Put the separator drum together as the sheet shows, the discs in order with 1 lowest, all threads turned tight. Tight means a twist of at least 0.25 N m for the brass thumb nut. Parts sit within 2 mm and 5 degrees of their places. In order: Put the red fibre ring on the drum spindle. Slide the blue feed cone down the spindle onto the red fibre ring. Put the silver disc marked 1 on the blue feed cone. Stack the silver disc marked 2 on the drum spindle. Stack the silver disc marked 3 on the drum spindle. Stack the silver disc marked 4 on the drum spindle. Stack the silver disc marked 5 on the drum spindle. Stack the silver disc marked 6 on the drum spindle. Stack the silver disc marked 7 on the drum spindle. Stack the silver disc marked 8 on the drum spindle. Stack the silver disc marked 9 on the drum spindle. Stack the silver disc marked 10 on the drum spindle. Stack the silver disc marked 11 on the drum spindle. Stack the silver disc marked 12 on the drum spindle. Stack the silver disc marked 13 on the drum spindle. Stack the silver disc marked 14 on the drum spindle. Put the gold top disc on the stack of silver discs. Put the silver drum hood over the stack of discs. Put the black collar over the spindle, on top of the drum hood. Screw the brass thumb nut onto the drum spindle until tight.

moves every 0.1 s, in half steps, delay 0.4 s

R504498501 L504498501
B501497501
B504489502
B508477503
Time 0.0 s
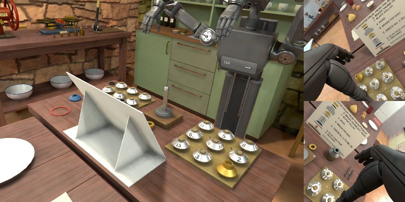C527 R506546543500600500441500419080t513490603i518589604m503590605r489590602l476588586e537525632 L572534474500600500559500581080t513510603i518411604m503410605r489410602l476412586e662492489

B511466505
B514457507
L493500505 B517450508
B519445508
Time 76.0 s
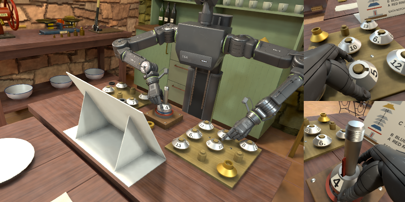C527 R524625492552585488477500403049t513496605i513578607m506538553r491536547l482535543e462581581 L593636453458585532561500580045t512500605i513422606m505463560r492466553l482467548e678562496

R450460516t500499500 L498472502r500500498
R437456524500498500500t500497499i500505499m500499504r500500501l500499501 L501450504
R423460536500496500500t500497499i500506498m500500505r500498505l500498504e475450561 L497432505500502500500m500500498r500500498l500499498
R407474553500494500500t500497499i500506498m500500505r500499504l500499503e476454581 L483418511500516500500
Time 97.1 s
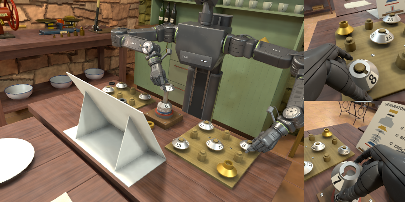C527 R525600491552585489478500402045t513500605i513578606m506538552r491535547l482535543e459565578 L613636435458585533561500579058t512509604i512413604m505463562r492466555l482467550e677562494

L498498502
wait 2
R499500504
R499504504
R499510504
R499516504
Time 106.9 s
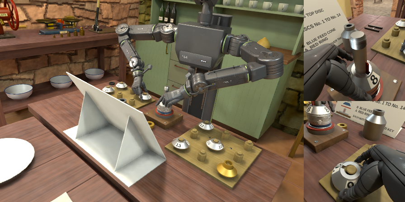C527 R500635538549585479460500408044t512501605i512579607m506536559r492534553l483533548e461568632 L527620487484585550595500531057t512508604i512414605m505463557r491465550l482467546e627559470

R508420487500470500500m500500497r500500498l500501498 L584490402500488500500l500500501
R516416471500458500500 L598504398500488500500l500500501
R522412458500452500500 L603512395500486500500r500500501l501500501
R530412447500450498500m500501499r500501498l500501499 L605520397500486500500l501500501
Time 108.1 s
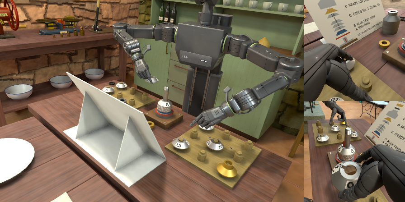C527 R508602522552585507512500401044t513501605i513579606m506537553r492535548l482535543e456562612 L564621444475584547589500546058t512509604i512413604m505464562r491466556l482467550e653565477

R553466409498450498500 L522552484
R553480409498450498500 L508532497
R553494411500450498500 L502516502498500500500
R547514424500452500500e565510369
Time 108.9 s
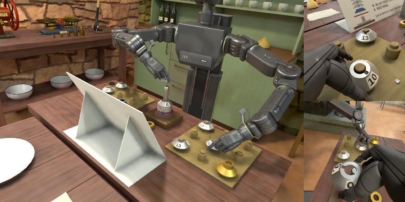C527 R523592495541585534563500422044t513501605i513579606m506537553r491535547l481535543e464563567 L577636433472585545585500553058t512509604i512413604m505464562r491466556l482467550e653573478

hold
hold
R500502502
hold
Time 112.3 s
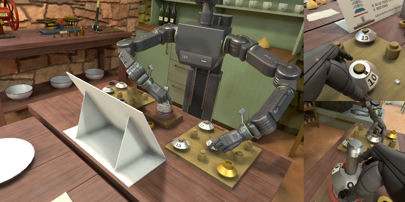C527 R524619491536585539573500432044t513501605i512579606m506537553r491536547l481535543e471576560 L576636433472585545585500553058t512509604i512413604m505464562r491466556l482467550e652573478

R500500502t500508500i501492501 L499496506t500494501i500503501
Rt500503500i500497500 L497496509t500489501i500508501
Rt500499500i500501500 Lt500488501i500512501
Rt500499500i500501500 Lt500497501i500502501
Rt500498500i500502500 L499498504500498500500t500494501i500505501m500500498r500500498l500500499
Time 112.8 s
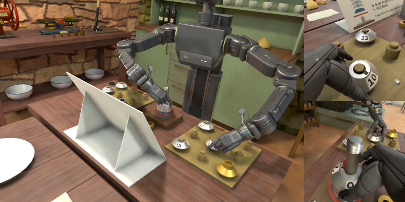C527 R524620491536585539573500432044t513501605i512579606m506537553r491536547l481535543e471577560 L576636433472585545585500553058t512509604i512413604m505464562r491466556l482467550e653573478

R498498502t500498501i500502500 Lt501489501i501510502m500500497l501500498
R491496495t500493500i500504499m500500501r500499501l500500501 Lt501488500i501512501r500500497
R484490486t500493499i500504499m500499505r500500503 L501496504i501509501m500500497l501499498
R474474476m500498506r500499503l500499503 L501488504i500508500m500500497r500500498l501500498
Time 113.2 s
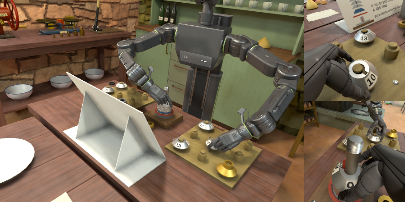C527 R524620491536585539573500432047t513499604i512581606m506537553r491536547l481535543e471577559 L576636434472585545585500553047t512501605i512419606m505464562r491466556l482467550e653572478

R465462471500502500500i500503499m500499506r500498504l501498505 L501474504t501487501i500507500r500500498l500500498
R449458484500516500500m500500505r500499505 L498450502m500500497r500500498l500500498
R432464504498530500500r500500503l500500503 L497430505e510466498
R414476536498542500500r500500503l500500501 L488416514500504500500i500506500m500500497r500500498l500500498
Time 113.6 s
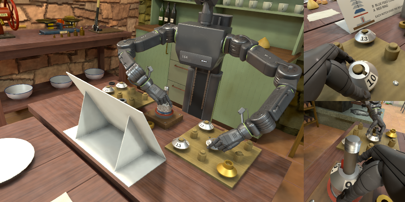C527 R522618489536585539573500432056t513492604i512586605m506536557r491536549l481535544e472576558 L576636434471585545584500554045t512501605i513423607m505464558r491466552l482467547e653572478

R402486562500546500500l500500501e433486614 L474408530500508500500
R399496578500548500500e435488629 L455406551500512500500
R398502587500548500500l501500501e443486640 L438406570500512500500i500506500m500499499r500499498l500499499
R401508592500548498500e455490641 L426412584500512500500
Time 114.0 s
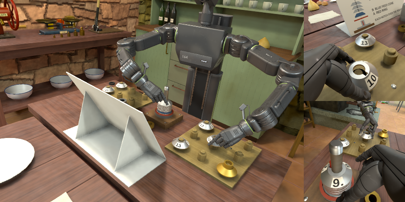C527 R515613486539585535567500425057t513491604i512586605m506536562r491534553l482533548e468573563 L576629434471585545584500554045t513501605i513423607m505464555r492467551l482467545e655568479

R404510596500550498500e465488643 L419418591500512500500
R406512598500550500500e477486641 L414424598500512500500
R406516598502548500500e489486637 L410430601500512500500
R408516597502548500500e498482630 L409438603500512500500
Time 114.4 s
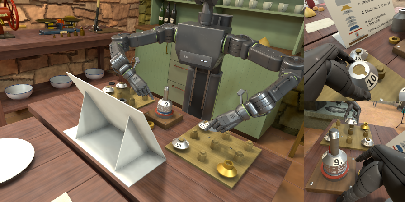C527 R499613498547585523545500411057t513491604i512586605m506536562r491534555l482533549e459571584 L569614442474585546587500549045t513501605i513423607m505463553r492466548l482466544e657562479

R408518599502548500500e505476627 L409444605500512502500
R410520599500548500500 L407450607500514502500
R412522599500548500500 L405456608500514502500e432470476
R414524598500550500500 L404466610500514500500e419464476
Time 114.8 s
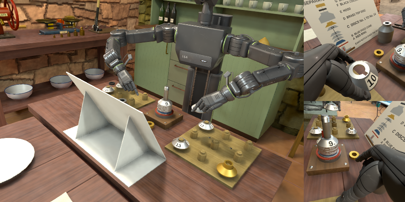C527 R484615512552585510519499402057t513491604i512586605m506536562r491534555l482533549e456569607 L555603457477585548590500543045t513501605i513423607m505463553r492466548l482466543e653557477

R414526598500550500500 L406478610500512500500
R414530600502550500500 L416496598502512500500
R416532600502548500500 L430512582502510502500
R418536598500548500500 L454530554500508502500
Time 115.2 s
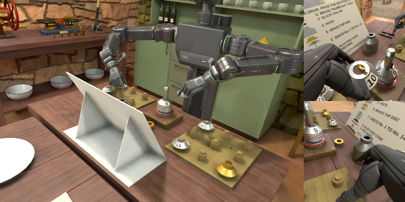C527 R469619529553585494490499401057t513491604i512586605m506536562r491534555l482533549e459565626 L539594475481585549593500536045t513501605i513423607m505463553r492466548l482466543e643552473

R423542593500548502500 L476542530
R436548581500550502500 L494534513
R449552565502548502500
R468552543502534500500
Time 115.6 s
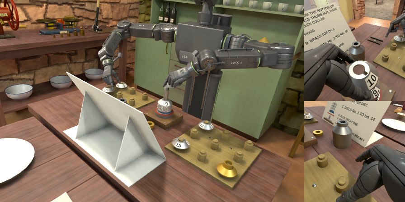C527 R457623542551584482467500406057t513491604i512586605m506536562r491534555l482533549e464560639 L527595488484585551595499531045t513501605i513423607m505463553r492466548l482466543e630550471

R483546523
R496532511500508502500 L502500500
hold
hold
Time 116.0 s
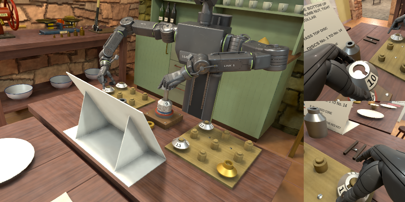C527 R446632554543585469442500419057t513491604i512586605m506536562r491534555l482533549e467557645 L525600491484585551596500530045t513501605i513423607m505463553r492466548l482466543e629552470

R502500502
R502498502500500500500
Lt500486501i500506500r500499499l500499499
R502498500
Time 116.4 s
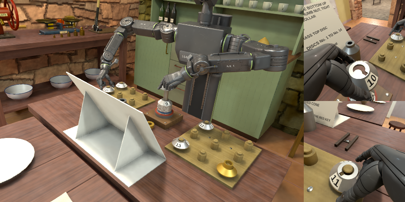C527 R445636556542585467439500421057t513491604i512586605m506536562r491534555l482533549e467558644 L525600491484585551596500530045t513501605i513423607m505463553r492466548l482466543e629552470

hold
hold
R504498499 L504500499
R506498497 L506500499
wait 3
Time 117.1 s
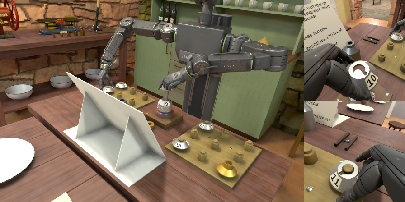C527 R445636555542585467439500421057t513491604i512586605m506536562r491534555l482533549e467558644 L525600491484585551596500530045t512501605i512423607m505463553r492465547l481465542e629552470

hold
hold
hold
hold
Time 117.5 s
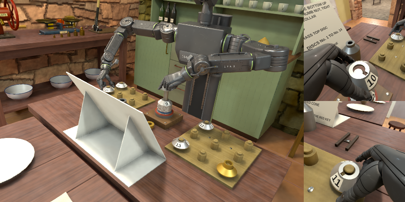C527 R445636555542585467439500421057t513491604i512586605m506536562r491534555l482533549e467558644 L526600490484585551596500530045t512501605i512423607m505463553r492465547l481465542e629552470

L504502499
L504504497500498502500
L504510497
L502516500e500500500
L502524500
L502532500
L504544499
L504556499
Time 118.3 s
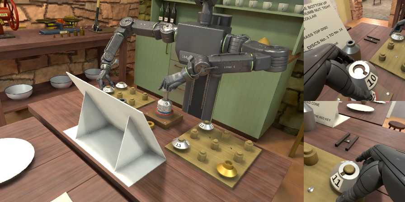C527 R445636555542585467439500421057t513491604i512586605m506536562r491534555l482533549e467558644 L526601490483585551595501530045t512500605i512422607m505463553r492465547l481465542e629553470

L504564499
L502566502
L502554502
L502538502
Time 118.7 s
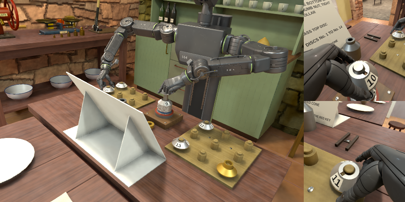C527 R445636555542585467439500421057t513491604i512586605m506536562r491534555l482533549e467559644 L526607490483585551595501530045t512500605i512422607m505463553r492465547l481465542e629555470

L502522502
hold
hold
hold
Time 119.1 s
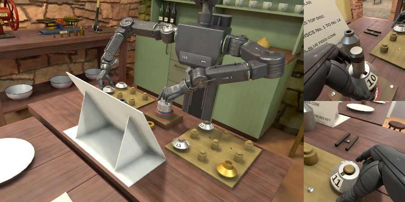C527 R445636555542585468439500421057t513491604i512586605m506536562r491534555l482533549e467559644 L526617490483585551595501530045t512500605i512422607m505463553r492465547l481465542e627560470

hold
hold
hold
hold
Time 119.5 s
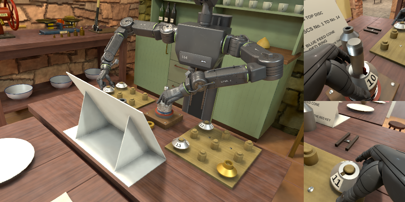C527 R445636555542585467439500421057t513491604i512586605m506536562r491534555l482533549e467559644 L526618490483585551595501530045t512500605i512422607m505463553r492465547l481465542e627561470

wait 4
R504498497t500508501i500495501 Lt500493501i500503501r500499500
R508498497500502500500t500513501i500489501 L502500500t500499500i500501500r500499500
R508498497t500505501i500497501 Lt500501500i500499500r500501500
Rt500506501i500496500m500500499r500500499l500500499 Lt500502500i500499500r500501500
Rt500510501i501491501m500500497r500500497l500500498 Lt500502500i500498499
Rt500511501 L504500499t500502500
Rt500511501i500490501m500500497l501500498 L507496491t500504499i500497499m500500501r500500501l500500501
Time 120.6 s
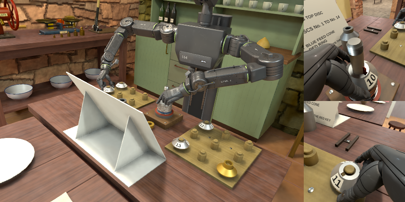C527 R445636555542585467438500421046t513499605i512579606m506536562r491534555l482533549e467559644 L526619490483585551595501530046t512501605i512420607m505463553r492464547l481465542e627561470

R502496500i500490501m500500497r500500498l501501498 L511490478t500504500
R502486500r500500498 L515474465
R502472500m500500497r500500498l500500498 L519462455t500502500i500495499m500501504r500501503l500500502
R502450502t501511500r500500498l500500498 L536466448500496500500t500502500i500494499m500501506l501502504e535492505
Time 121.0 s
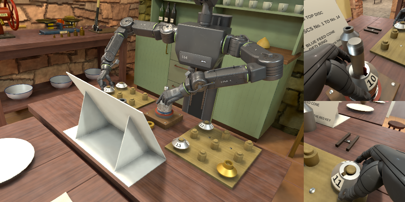C527 R446636555542585467438500422044t512501605i513579606m506536559r491534552l482533547e467559644 L526619489483585551595501530049t512504605i512421607m505463553r492465547l481465542e627561470

R506432499 L556478445500492500500i500494498m500501506l501503504e556494510
R518422487500496500500m500501498r500501498l500501498 L583496449500488500500m500500504r500500505l501502504e577498516
R538420472500490500500 L604510454500486500500i500497499m500500503l500500503e593504524
R561424452500486500500 L619522461500484500500l500500502e606510534
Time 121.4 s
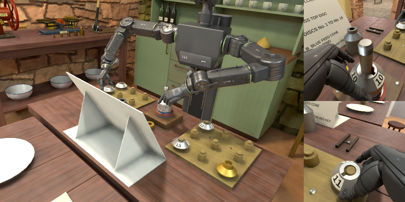C527 R446634554542585467438500422044t512501605i512578606m506536556r492534551l482534545e467557645 L528615484483585550595501531054t512507604i512418606m505463556r492466549l481465544e631561470

R583428437500484500500 L624528467500484500500e610510542
R598434424500484500500m500501499r500501499 L626534474500484500500t501501500r500500501e607510548
R605440419500484500500 L626542478502486498500
R607444417498484500500 L623552483502486498500
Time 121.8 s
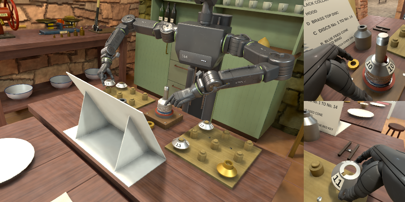C527 R450621551543585469441500419044t513501605i512579606m506537554r492535548l482535543e469554647 L542615475479585549593501538058t512509604i512412604m505464562r492466555l482467549e645561474

R608450414498484500500 L615560486500486498500
R610452414498484500500 L594566492500484500500
R610454412500484500500 L570568495500486498500
R610456412500484500500 L542562498500488498500
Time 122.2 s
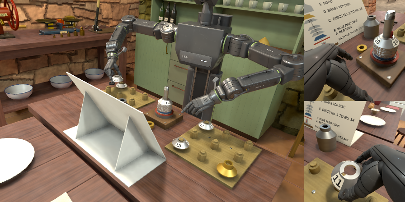C527 R464612540545585473448501415045t513501605i512579606m506538553r492536548l482535543e466556643 L559620471476585548590501545059t513510604i512412604m505464562r492466555l482467550e661563481

R610458412500484498500e466546388 L522552499500494498500
R610460414498484500500e473540377 L510534500
R612462414498484500500e479534368 L504518501
R614464414498484500500
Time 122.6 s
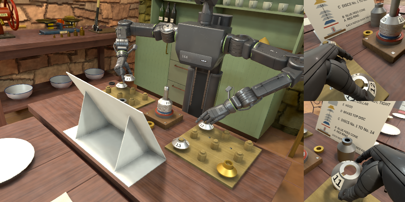C527 R481605527547585477456501410045t513501605i512579606m506538553r492536547l482535543e460563630 L573630469472585546586500552059t513510604i512412604m505464562r492466555l482467550e669565487

R614468414498484500500
R616472411500484498500
R612476414500484498500
R603488421500484500500
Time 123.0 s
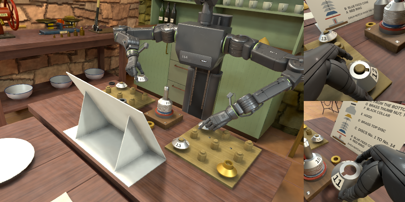C527 R500598511549585482465500406045t513501605i512579606m506538553r492536547l482535543e456569610 L575636469472585545585500553059t513510604i512412604m505464562r492466555l482467550e669566487

R587500436498486500500e530512392
R558520459498490500500
R531534479
R511532494
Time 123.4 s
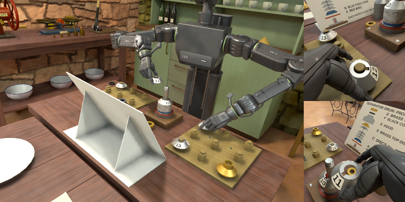C527 R517595497551585487473501404045t513501605i512579606m506538553r492536547l482535543e458573587 L575636469472585545585500553059t513510604i512412604m505464562r492466555l482467550e669566487

hold
hold
hold
hold
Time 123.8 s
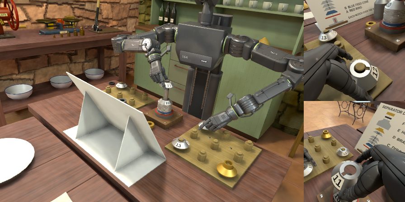C527 R525599491552585488478500403045t513501605i512579606m506538553r492536547l482535543e461576578 L575636469472585545585500553059t513510604i512412604m505464562r492466555l482467550e669566487

hold
hold
hold
R499498504 L498498502
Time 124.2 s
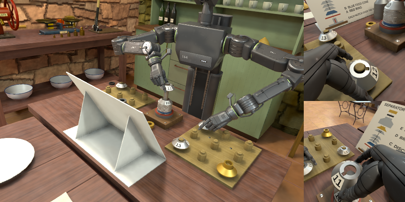C527 R525600491552585488478500403045t513501605i512579606m506538553r492536547l482535543e461576579 L575636469472585545585500553059t513510604i512412604m505464562r492466555l482467550e669566487

R497500505 L497498505
hold
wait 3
R501500504500498500500
R501504506
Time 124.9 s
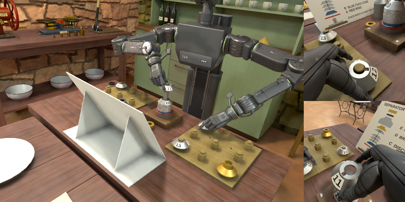C527 R524600491552585488478500403045t513501605i512579606m506538553r492536547l482535543e461577579 L575636469472585545585500553059t513510604i512412604m505464562r492466555l482467550e669566487

R501510506
R499516504500498500500
R499524504
R499532504
R499544504
R498552502
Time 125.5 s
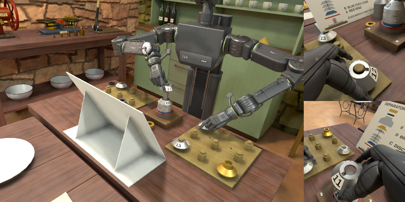C527 R524601492552585489478500402045t513501605i512579606m506538553r492536547l482535543e461577580 L575636469472585545585500553059t513510604i512412604m505464562r492466555l482467550e669566487

R500558502
R500560502
R500550502
R500536502
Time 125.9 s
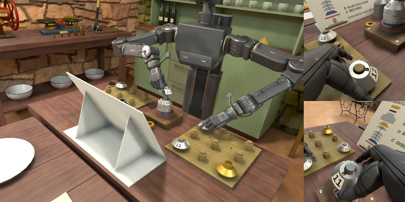C527 R524607492552585489479500402045t513501605i512579606m506538553r492536547l482535543e462580581 L575636469472585545585500553059t513510604i512412604m505464562r492466555l482467550e669566487

R500520502
hold
hold
hold
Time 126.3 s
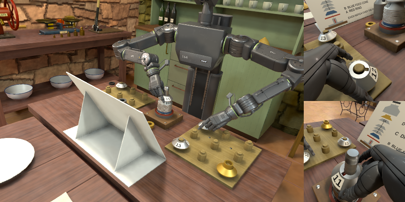C527 R524615492552585489479501402045t513501605i512579606m506538553r492536547l482535543e463584582 L575636469472585545585500553059t513510604i512412604m505464562r492466555l482467550e669566487

hold
R499500504t500508501i501492501 L499500504500498500500t499498500i500507501
R500502502t500503500i500497500 L497500505t499492501i500512501
Rt500499500i500501500 Lt499488501i500508501
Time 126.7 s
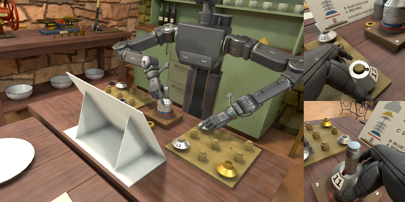C527 R524617492552585489479500402045t513501605i512579606m506538553r492536547l482535543e463585582 L575636469472585545585500553059t513510604i512412604m505464562r492466555l482467550e669566487

R500500502t500499500i500501500 L497498505t500494500i500506500
Rt500498500i500502500 Lt501500500i500502500
R497498505t500498500i500502500 Lt501497501i501508501m500500499r500500499
R489494506t500493499i500505499m500499501r500500501l500500501 Lt500490502i501511501m500500498r500500498l500499498
R477490508m500499504r500499504l501498502 L500496502t500486502i501513501m500500497r500500497l501500498
